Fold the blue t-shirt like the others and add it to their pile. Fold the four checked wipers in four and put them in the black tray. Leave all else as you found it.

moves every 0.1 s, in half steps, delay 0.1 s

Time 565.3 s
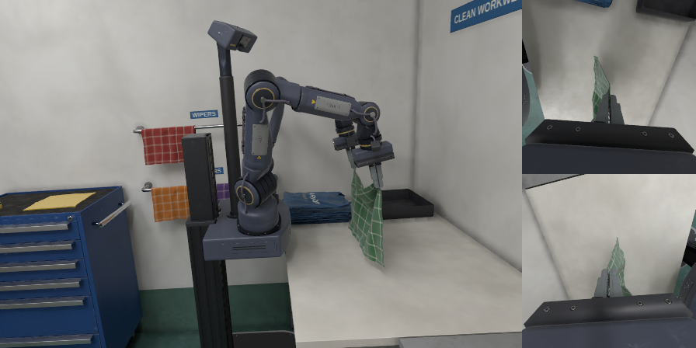C512 R586576515521598507402521504002e500497496 L588576590520597491598480500002e522496648

hold
hold
hold
hold
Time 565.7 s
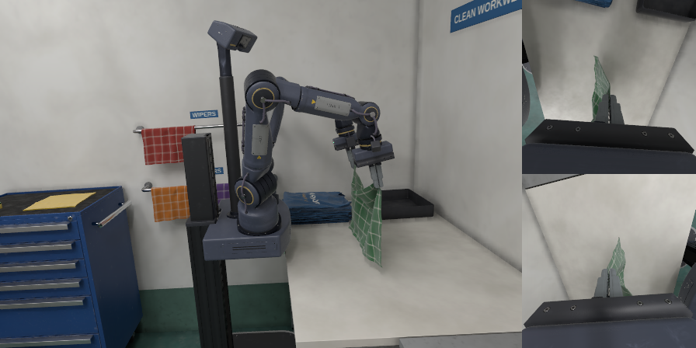C512 R586576515521598507402521504002e500497496 L588576590520597491598480500002e522496648

hold
hold
hold
hold
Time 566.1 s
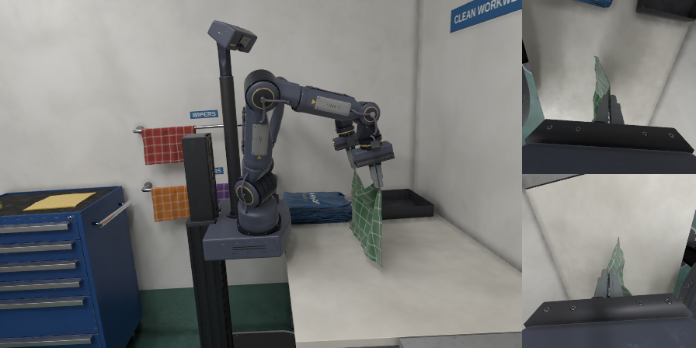C512 R586576515521598507402521504002e500497496 L588576590520597491598480500002e522496648

hold
hold
hold
hold
hold
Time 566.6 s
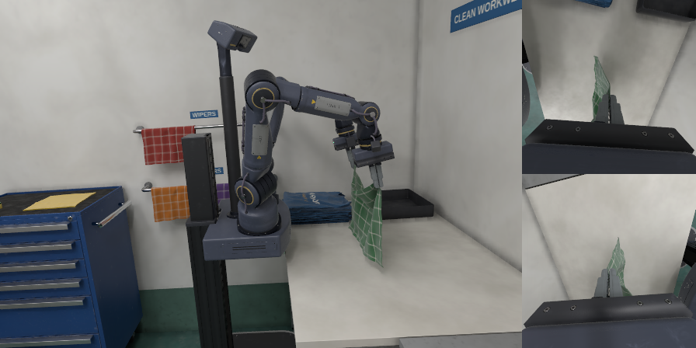C512 R586576515521598507402521504002e500497496 L588576590520597491598480500002e522496648

hold
R520498489501502496500 L526496497501502496500
R542498477500504492500 L555496496500504492500
R553500474500506492500 L567498495499506490500
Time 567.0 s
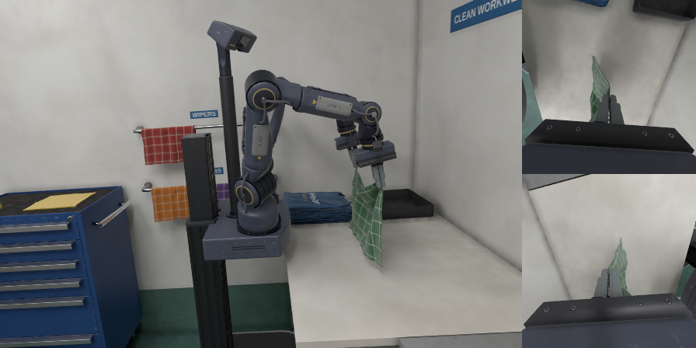C512 R589575513523597507403522505002e501498496 L592576589522597491597478499002e524496647

R551498474499506490500 L567498495499506490500
R547498475499506490500 L563496496499504490500
R546498478499506490500 L563496496499504490500
R549498481499506490500 L563496496499504490500
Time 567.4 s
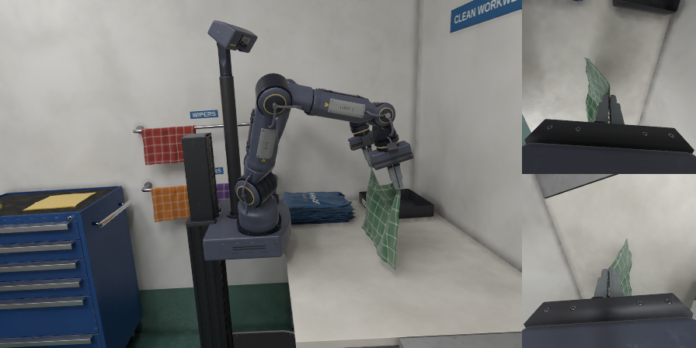C512 R601576507529595506405528509002e507501492 L606576588528595489596471496002e531499644

R547498482499506490500 L564498494499504490500
R545500482499506490500 L563498494499506490500
R545500482499506490500 L564500494499506488500
R544504487499508490500 L563504494497506488500
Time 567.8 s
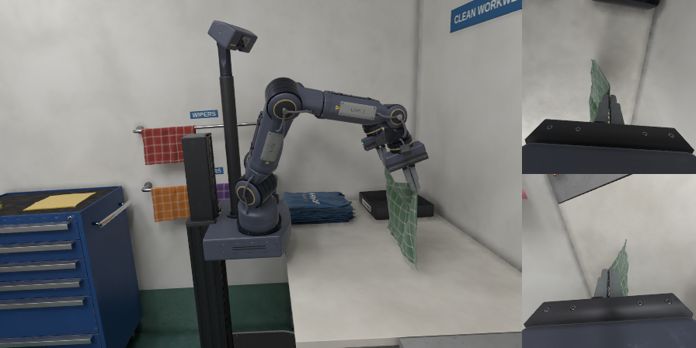C512 R613576503536593505408536514002e515505489 L623576587535593488593464492002e541504640

R542510487497508488500 L561510495498506490500
R542514487497508488500 L563514494499506488500
R542514487498508490500 L563516494499504488500
R541518490499506490500 L563518494497504488500
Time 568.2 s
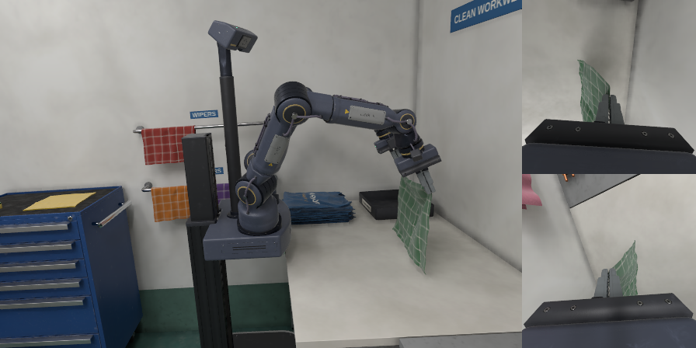C512 R621578500543590501411542518002e519507489 L635578585540590486590458489002e546509638

R535522493499506490500e527520491 L554522494498506490500
R510532498e514514492 L520532499
R481542505e500504494 L485542504
R463542508498500500500 L463544509500500502500
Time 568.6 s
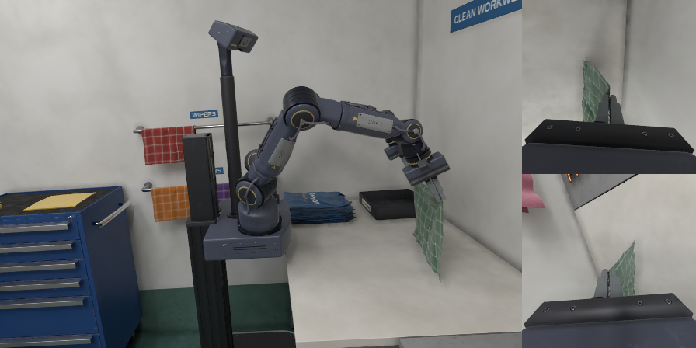C512 R625587499547588500414546521002e524510487 L642586584544588483588453487002e552514636

R459538509500500502500 L459540510
R455538510 L456538513
R453534510500500502500 L454534512500500502500
R450532513 L449532511e487490512
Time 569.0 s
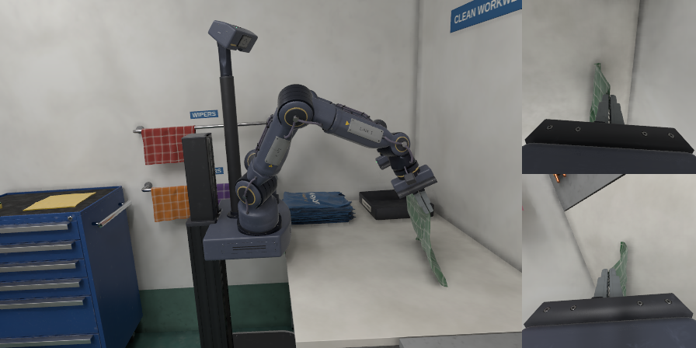C512 R616595500546589500413545521002e520508487 L633595587543589484588455487002e549511638

R450532513500500502500 L449532511500500502500
R451532511500500502500 L452532512
R451534511 L453536510
R453534510 L455536510
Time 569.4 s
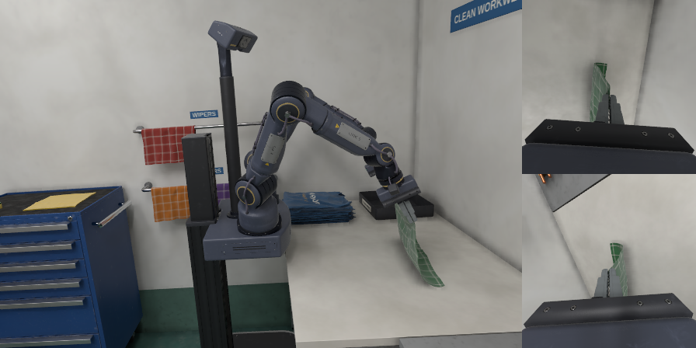C512 R606602503545589500413544521002e516506488 L623602589542589484589456487002e546508640

R453536510 L453536510
R455534510 L453534510
R455536510 L453536510
R455536511 L455538510
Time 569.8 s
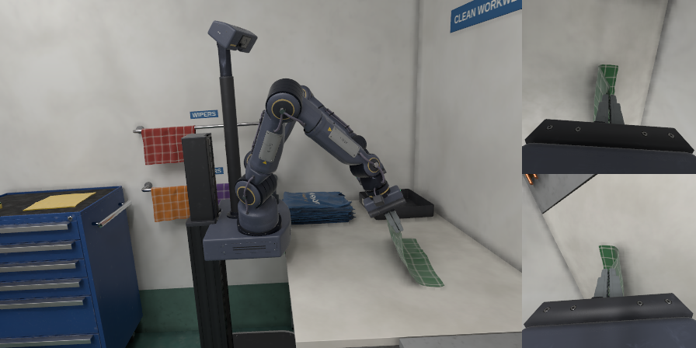C512 R597610504545589500413544521002e515504490 L613610590542589484589456487002e543506638

R455536511 L455538511
R455536510 L455538510
R455538510 L455536510
R461534508e515498511 L461532508
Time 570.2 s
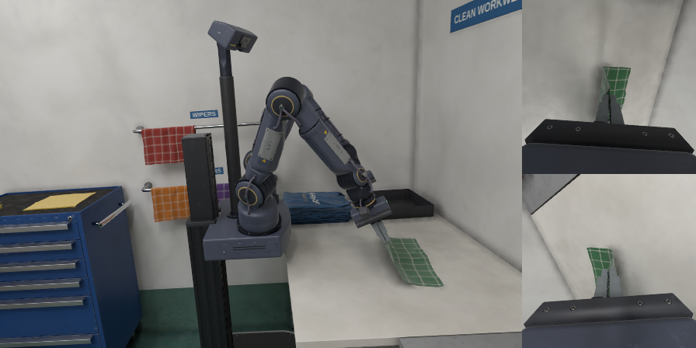C512 R587619506545589500413544521002e516503493 L604618592542589484589456487002e541504632

R461532508e511506495 L463532509
R461532508500500498500e505518472 L463534508501500498500
R461534508 L459536509
R459536509499502496500 L456536507499500496500
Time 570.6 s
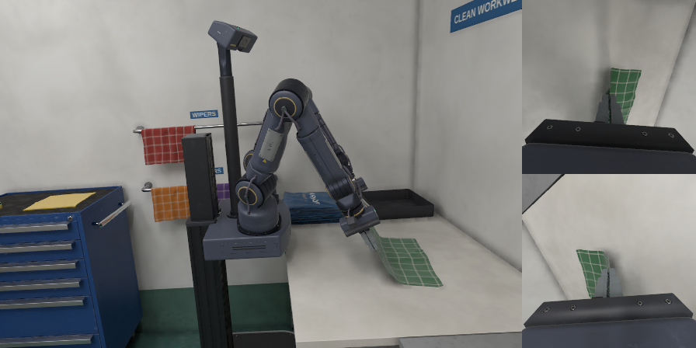C512 R579626508545589500413544521002e518506488 L596626594543589484588455486002e537504614

R459536509499502494500 L459536509
R459536510 L459538510501500496500
R457538511499500496500 L458540513501500496500
R459538510499500496500 L459538510499500494500
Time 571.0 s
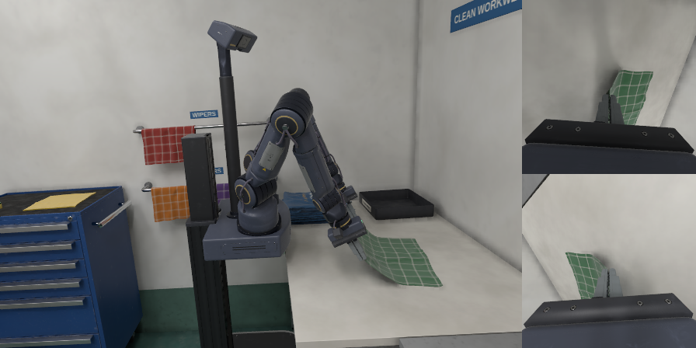C512 R570635509548588499414547521002e518517476 L587635595545588484587453487002e532512590

R459538510499500494500 L459538510499500494500
R459538510499500494500e498582436 L461538510499500494500
R461538510499500494500e483602428 L461540510499500494500
R463538508498500492500e468616426 L461540510499498494500
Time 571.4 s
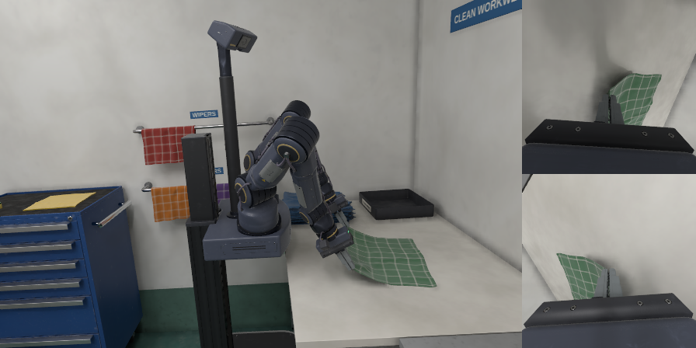C512 R562643511551586498416550521002e518534463 L579643597549586483585449487002e530525575

R463536509498500492500e436644421 L463538509499498494500
R470532510499502494500e396674426 L469532508499500494500
R481520505499502496500e405632452 L479520505
Re455556485 L490506502500500498500
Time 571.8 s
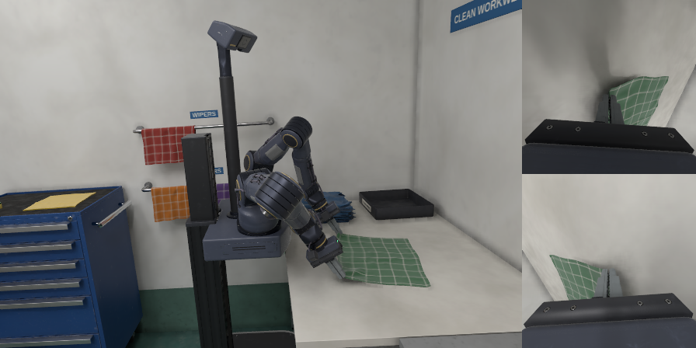C512 R556650512554584497418554521002e501564449 L573650598552584482583446488002e529537566

hold
R499498502 L500500502
hold
hold
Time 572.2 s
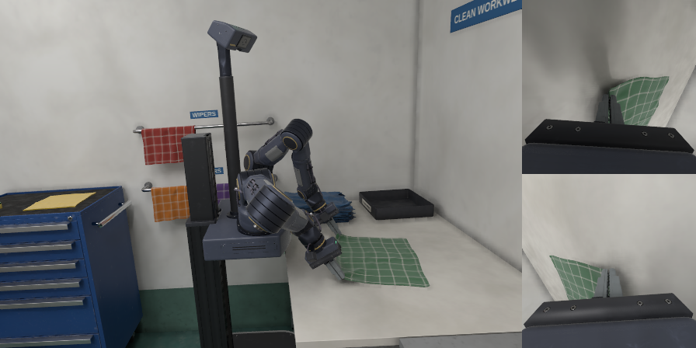C512 R556650512555584497418554521002e500565449 L573650598552584482583446489002e529537566

hold
hold
R500498502500500498510 L499498502500500498510
R502496501 L502496501
R506494500500500500522 L506494500500500500522
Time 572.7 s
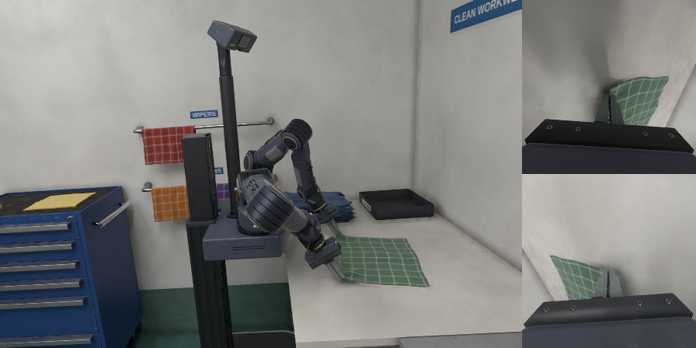C512 R556650512555583497419554521002e500565449 L573650598553583482583445489002e529537566

R508492500 L508494500
R508492500500500500522 L509494502500500500518
R506492499 L509492502
R506492499 L508492500
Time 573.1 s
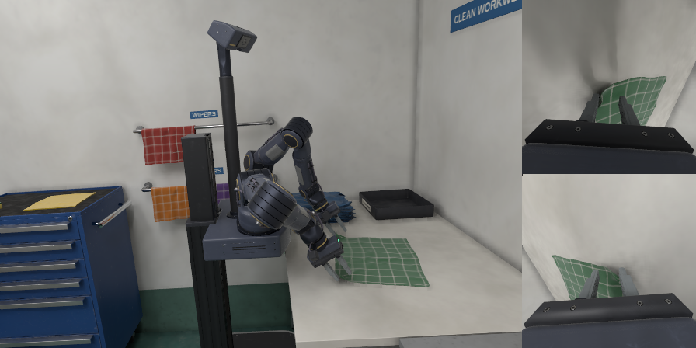C512 R558648512555584497418554521036e502562449 L575648598552583482583446488036e530535568

R504494501
R499492502500500502500 L498492500500500502500
R483466504499500513500 L482466503505500513500
R469438506500498525503 L468438504508500523503
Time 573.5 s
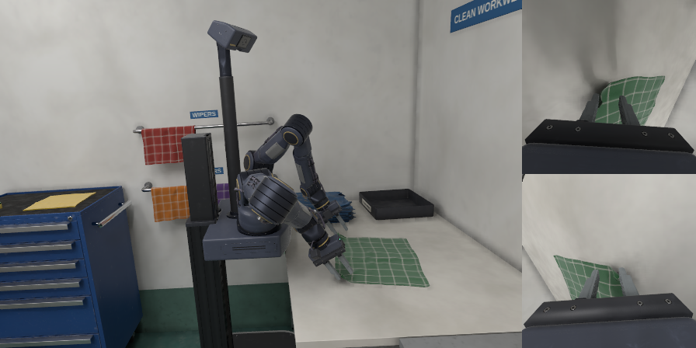C512 R558645512551586497416551521036e503555451 L575645598549586484585449488036e528528572

R470438506503502526500 L468440504506496525500
R485454504506510523500 L480454503506490523500
R510468499509518518500 L496468491503480518500
R532476496512524513500 L507476478499470513500
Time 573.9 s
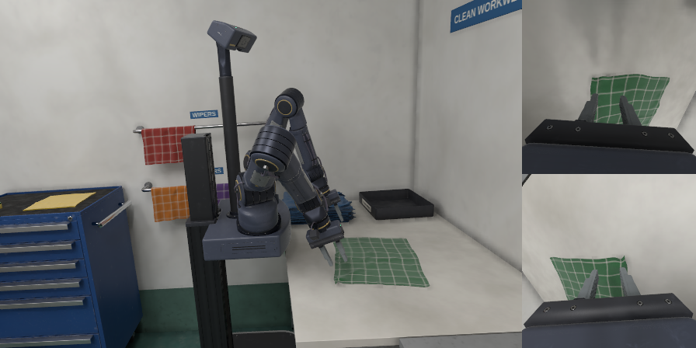C512 R555635512536593498411535528039e505528462 L571635597535593490593464493039e526506594

R547482490515528509500 L511482462497466511500
R559484489515530509500e517494508 L512484451494466510500
R567486489515528509503e525510500 L511488446496466509500
R569490488515528509500e530520494 L509490440496466509503
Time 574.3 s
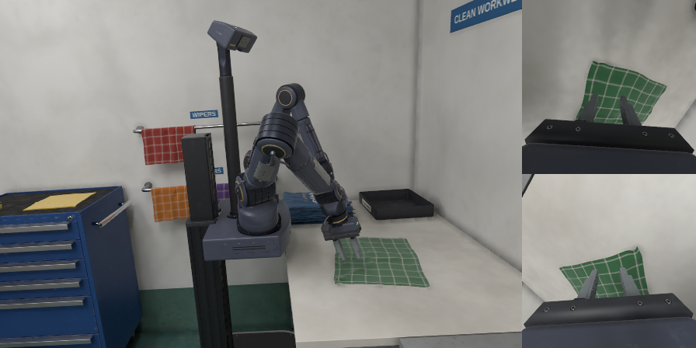C512 R566632510530595501416526547039e508525465 L573632589531595495594470515039e529503603

R569492486515528509500e531526492 L506492434494464510500
R565494489512528507500e533530492 L502496435494466510500
R560496491510530506500e535530493 L497498439496468507500
R556500492510534506500 L494498437495470505500
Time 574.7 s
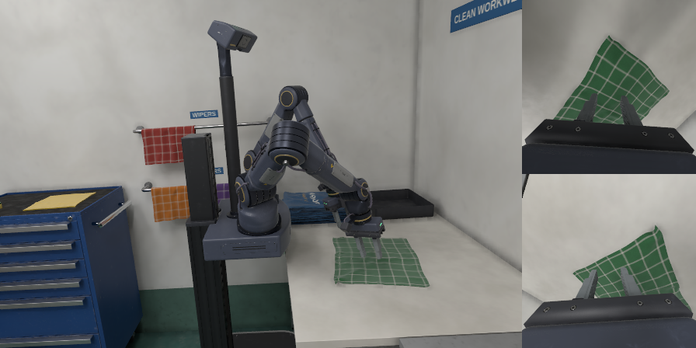C512 R581630507525597505427516566042e514530464 L575631575525597499589478540042e531505601

R553502490508534506500 L489498433495470503500
R555502490508534506500 L483500428495470503500
R553502490507534504500 L481500424495472503500
R553502490507536504500 L478498421495470503500
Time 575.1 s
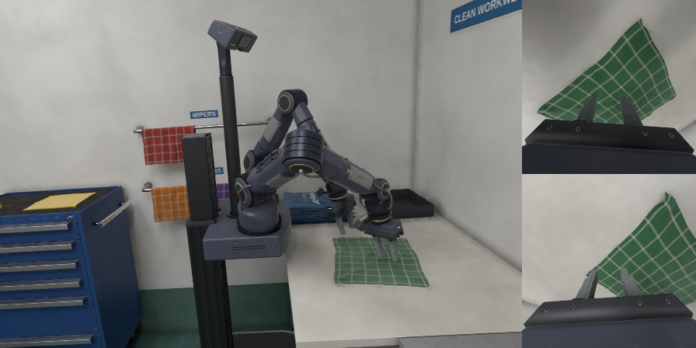C512 R594631505521598505448506585042e524536464 L572631558521598502577482562042e528510590

R549504491507536504500e534528504 L477498419497470503500
R544504495509534504503 L476500422497470503503
R539506498507534504500 L477500425494470501500
R535506499505532505500 L478500429494470501500
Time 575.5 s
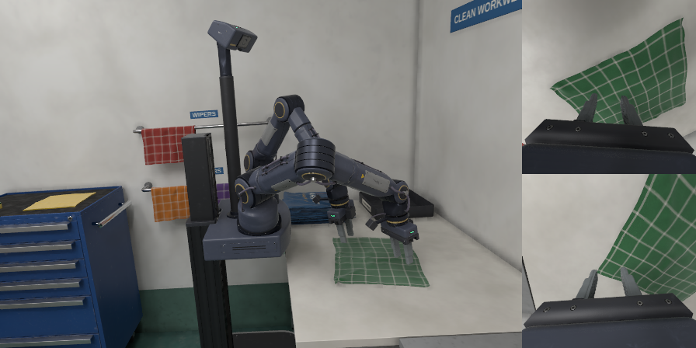C512 R603632503519598506468500595042e530541465 L568631542519598504563485576042e524514582

R531510500505534503500 L476508430494468501500
R527514499504534501500 L476516432494466500500
R523520500504532499500 L475526434493466498500
R521522503504532499500 L475532434493466498500
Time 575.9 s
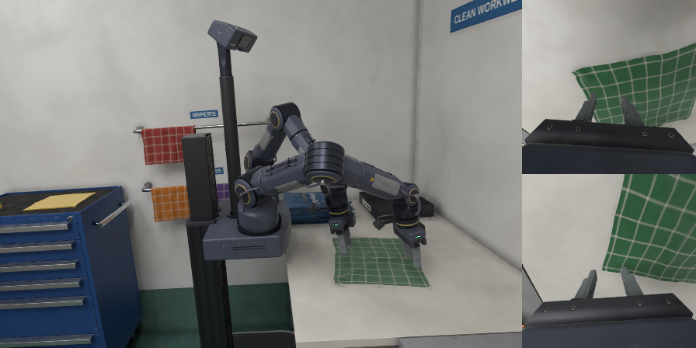C512 R610636503518598506493496600045e536544468 L563633527518598504543489590045e520521573

R517526502502532501500e522524507 L473538435493464498500
R515526502502530501500 L474540439493466498500
R507518502502520500500 L482526463493480498500
L491508488
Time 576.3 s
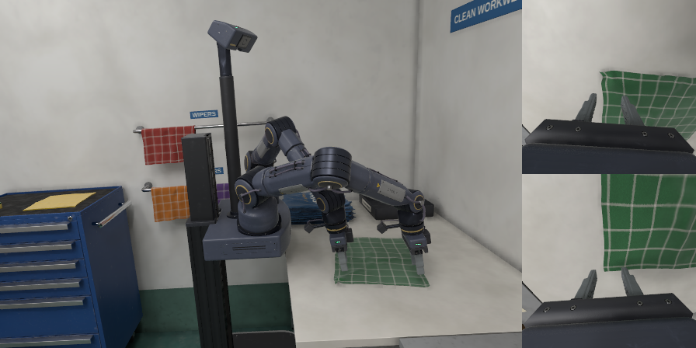C512 R614642503518598504517493598045e541548470 L558642513518598504518492598045e514534561

hold
L499498502500500500500
R498498500500500500500
hold
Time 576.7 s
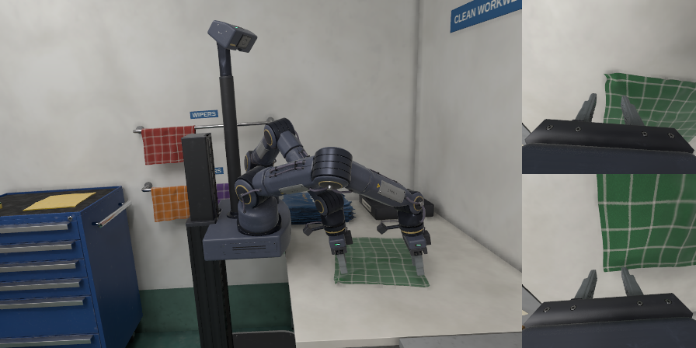C512 R614642503518598504517493598045e541548470 L558642513519598504518493598045e513534561

hold
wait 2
L499496502
hold
L499498502
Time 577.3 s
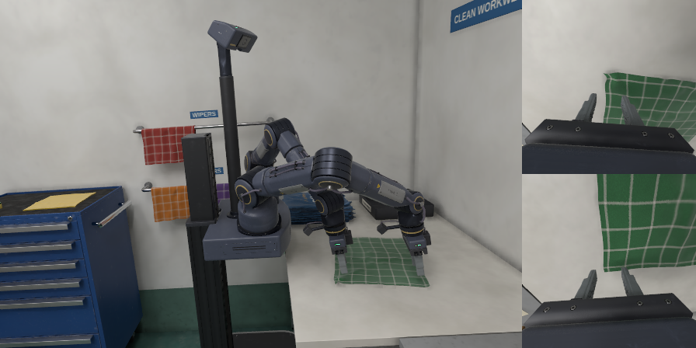C512 R614642503518598504517493598045e541548470 L558642513519598504518493598045e513534561

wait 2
R500512502 L497512503
R500526502500500502497 L497528503500500502497
R498534500501500504500 L497536503501498504500
R498532500 L497532503499498504500
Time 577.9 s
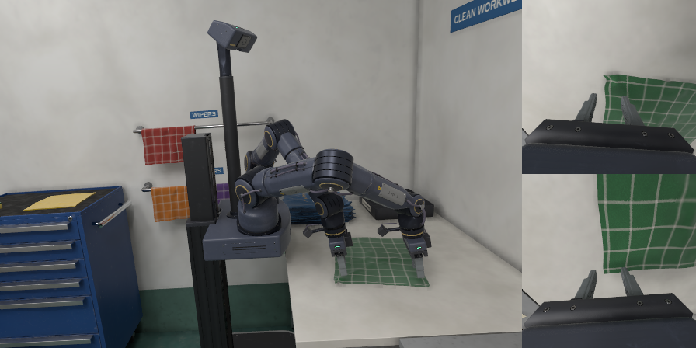C512 R614646503517598504517493598045e543551470 L558646513517598504518492598045e515537560

R499530502499500502500 L495532503
R499528502499500502500 L495530503499500502500
R499518502500500502500 L497518503500500502500
hold
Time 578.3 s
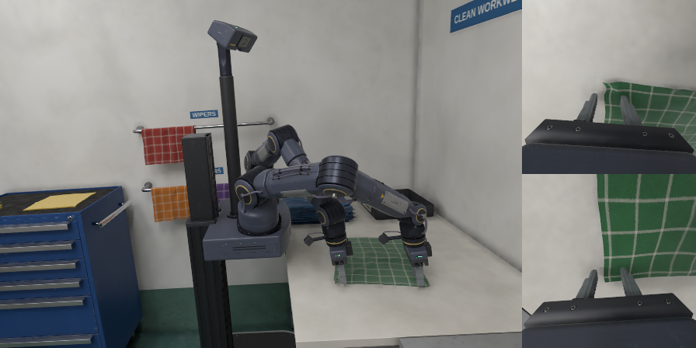C512 R614653503515599504518493598042e545555471 L557653514515599504517493598042e517541559

R498498500
L499498502
hold
R499500502 L499502502
R500502502 L499504502
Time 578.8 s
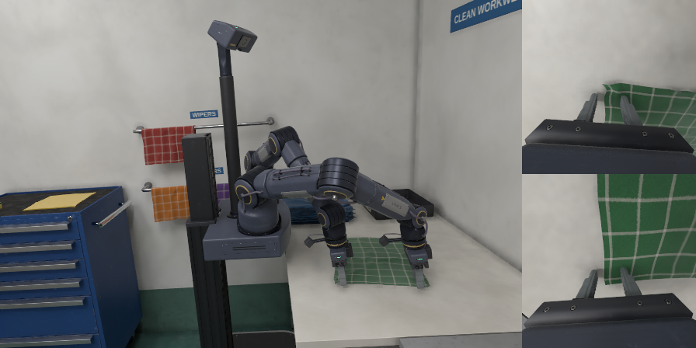C512 R614653503515599504518493598042e545555471 L557653513515599504517493598042e517541559

R500504502 L499504502
R499504502 L500504500
R499504502 L500504502
R499504502 L499506502
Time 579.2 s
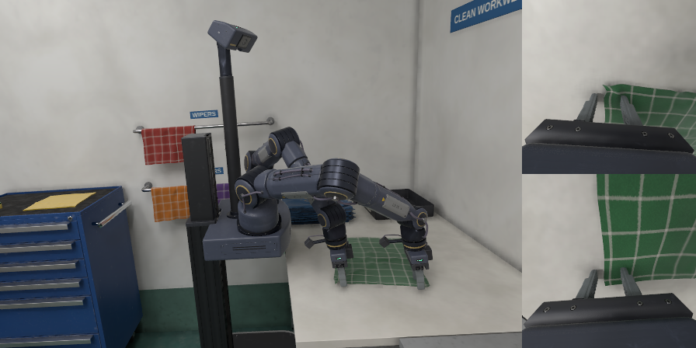C512 R615654503515599504518493598042e545556471 L558654513515599504517493598042e517542558

R499504502 L499506502
R499504502 L499504502
L499506502
R499504502500500500494 L499506502500500500494
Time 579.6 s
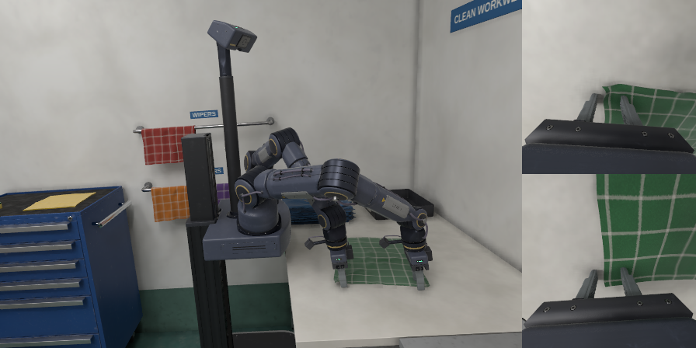C512 R615655503515599504518493598042e546556471 L558655514515599504517493598042e517542558

R499504504 L499504504
R500504506502500500488 L500504506502500500488
R500504508502500500500 L500504508
R500502516502500500493 L502504514502500500494
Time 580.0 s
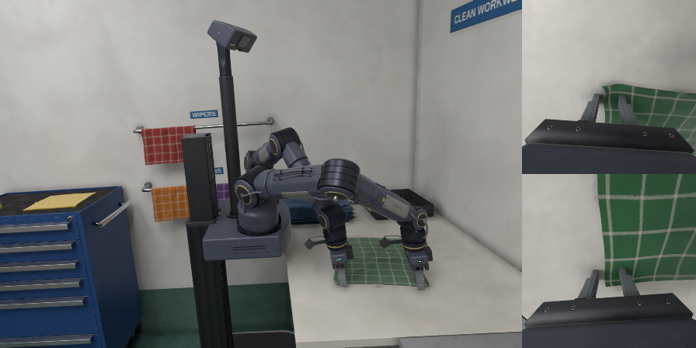C512 R615655502515599503518494598031e546556471 L558655513515599504517494598030e517542558

R500502516 L502504514
R500502515502500500494 L502502516502500500494
R502502514 L502502514
R501502512502500500493 L501504512502500500492
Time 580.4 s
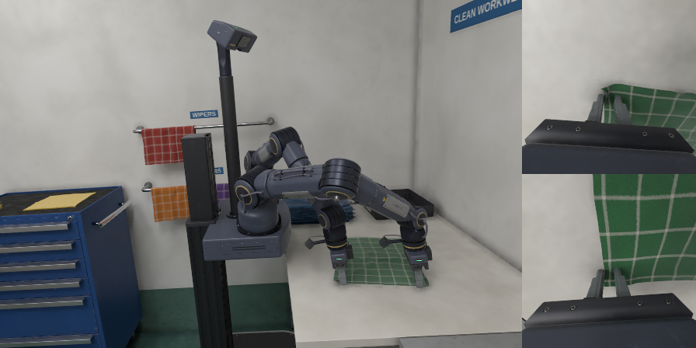C512 R615655504515599503518494598018e547556472 L558655514515599503517494598019e518542559

R501502512 L501504512
R498502509502500500496 L501504510502500500497
R498504507 L499504511
R499504504500500500495 L499504511
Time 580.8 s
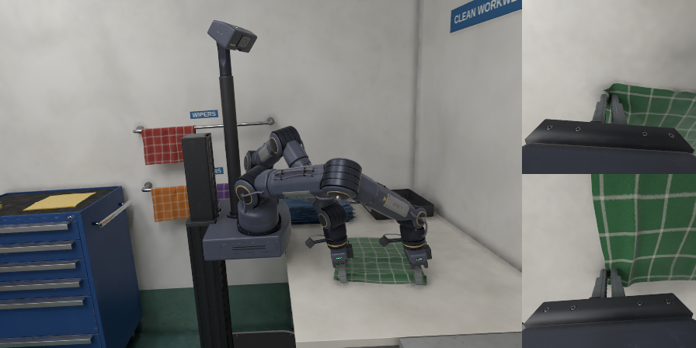C512 R616655506515599504518493598006e547556473 L558655516515599504517493598009e518541559

R498504507 L499504511
R498504507 L500502508
L500504506
hold
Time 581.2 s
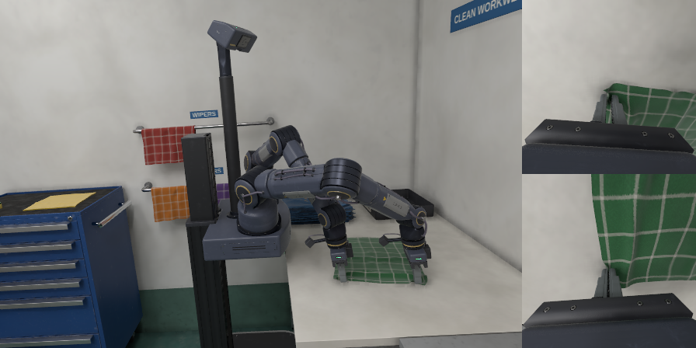C512 R616655507515599504518493598001e548556473 L559655517515599504517493598008e518540559

hold
R499502502
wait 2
L498500507
R497500503 L498498507
R497498505500498500500 L499496504
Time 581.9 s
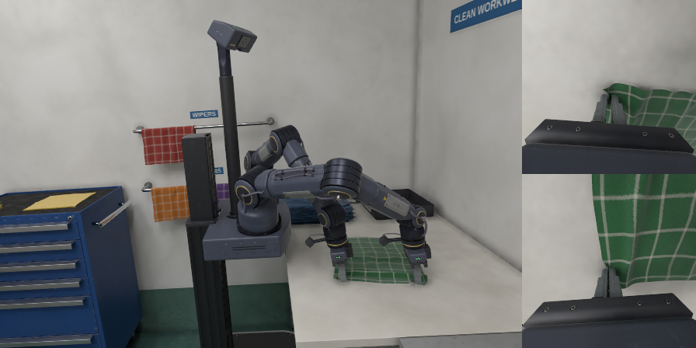C512 R616655507515599504518493598001e548556473 L558655518515599504517493598006e518540560

R499496504 L499496504500500500495
L499494502
R499494502 L499494502
R500482506 L500484506498500500500
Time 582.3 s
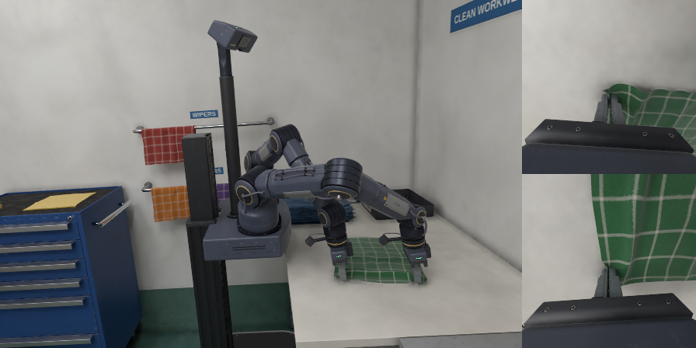C512 R616654507515599504517493598001e548556473 L559654518515599504517493598002e518540560

R501470512496500499500 L500472515496500501500
R501466518 L501466518
R502466522494500500500 L504466522496500499500
R504466522 L504468522494500500500
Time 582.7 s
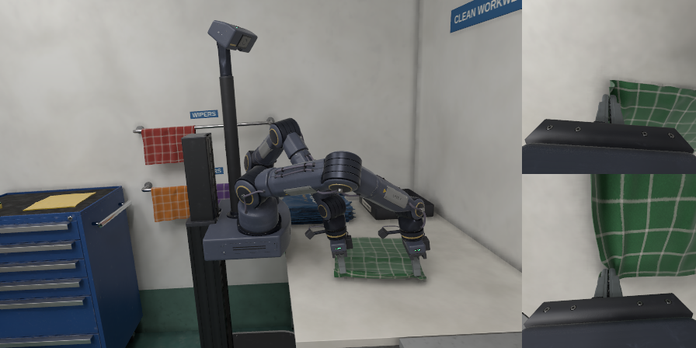C512 R616648511515599502517496598001e549551476 L559648521515599502517496598002e518532564

R502468524494500500500 L504468524494500500500
R503470528 L503470526496500499500
R503474528494500500500e510490516 L503474528496500499500
R502482516 L501484518
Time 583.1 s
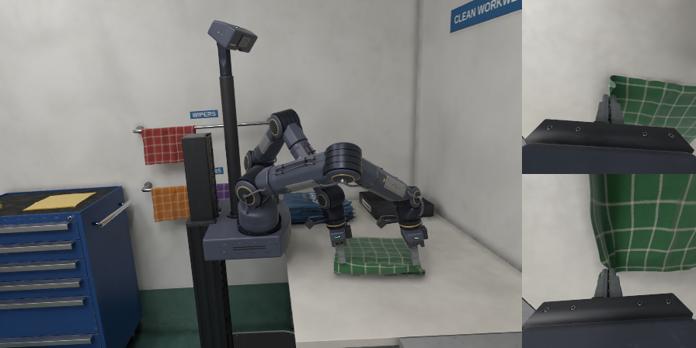C512 R617642515515599499517499599001e550547479 L560642526515599498517499598002e519527568

hold
R498498500 L498498500
hold
hold
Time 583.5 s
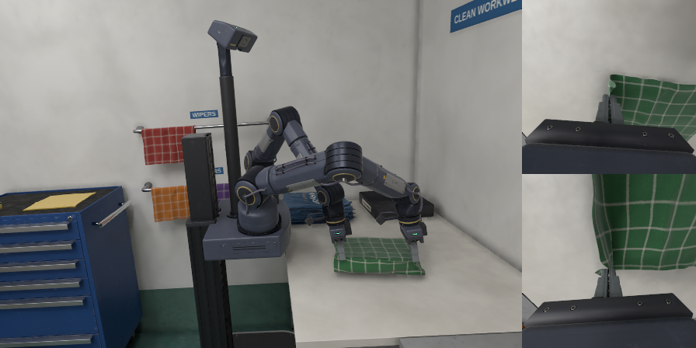C512 R617641516515599497517500599001e551546480 L560641527515599498517500598002e519524569

hold
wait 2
R504480522496500499500 L501482520494500500500
R509462541489500499500 L506464540489500499500
R509456551487500499500 L509456549487500499500
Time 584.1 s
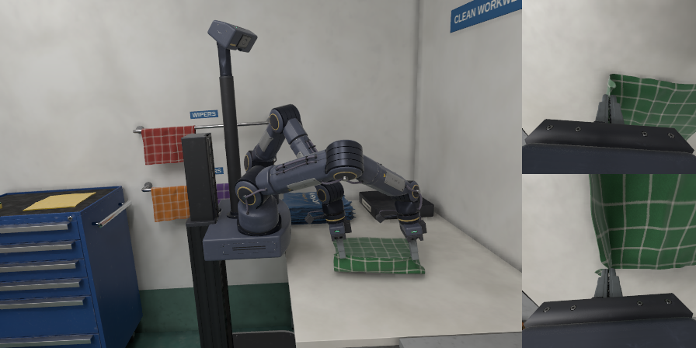C512 R619637521516599494517503598001e553544483 L561637531516599494517504598002e520519574

R509460549487500499500 L509460549487500499500
R509466549487500499500 L508466547487500499500
R510470553487500499500 L509470551489500499500
R508478554487500499500e527500549 L510478553489500499500
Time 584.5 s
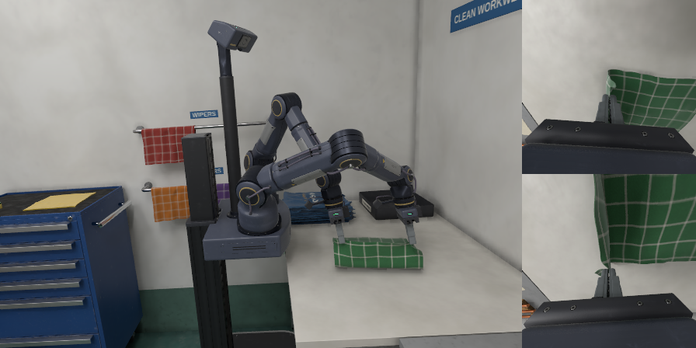C512 R621630531516597485517512598001e557540494 L563630541516598485517512598002e523510586

R509482558487500499500e528504553 L510482555487500497500
R511484557487500497500e529504557 L509484558485500498500
R511484559485500498500 L509484560485498498500
R510488562485500498500 L511488559487498499500
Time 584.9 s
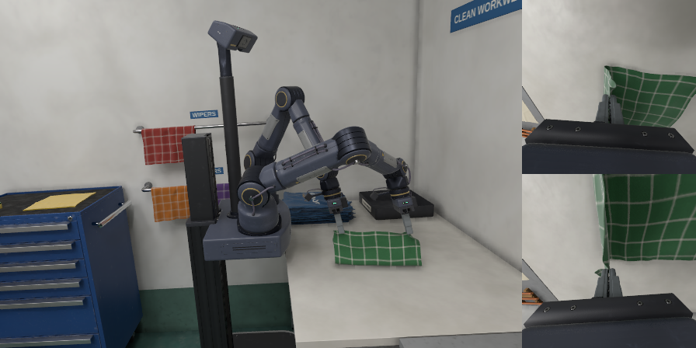C512 R623627543518595475517522596001e563540505 L566627553518595475517522596002e528504600

R510490562485498498500 L509492560487498499500
R509494560487498497500 L510496562485498498500
R511500557487498497500 L509502558485500498500
R510508555487498497500 L510510555487500499500
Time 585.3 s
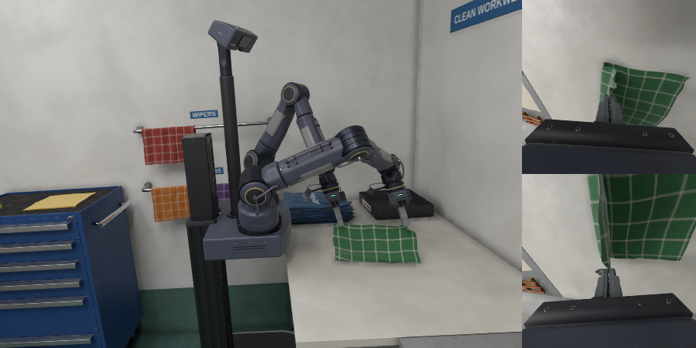C512 R626626556519592466517531594001e568542520 L568626566520592466517531593002e536503616

R511518557487498499500e520536571 L510518555487498499500
R510524553487498499500e520544569 L508524554487498499500
R510528553487498497500 L508528554487498497500
R509530551487498497500 L509532551487498497500
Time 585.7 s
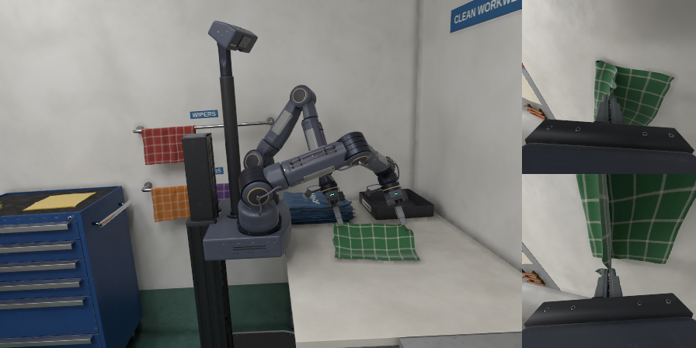C512 R628631568521588458516540590001e571549535 L570631578521588458516540590002e546508633

R506532548487498497500 L508532547487500499500
R508534546487498497500 L508536546487500499500
R507538544489498497500 L507538544487498499500
R507542542489498499500 L506542540489496499500
